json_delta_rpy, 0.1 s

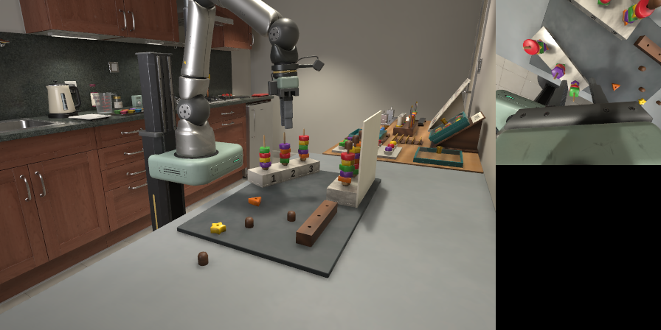R 438 -100 183, 4 2 -100, 55 -84 1, 42. Base. Camera 761 -892 314, -47 84 -28, 87 49 -2

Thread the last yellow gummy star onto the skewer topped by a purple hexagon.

{"arm": {"position": {"x": -1.0, "y": -22.5, "z": -5.5}, "rotation": {"roll": -0.2, "pitch": -0.1, "yaw": 2.9}}}
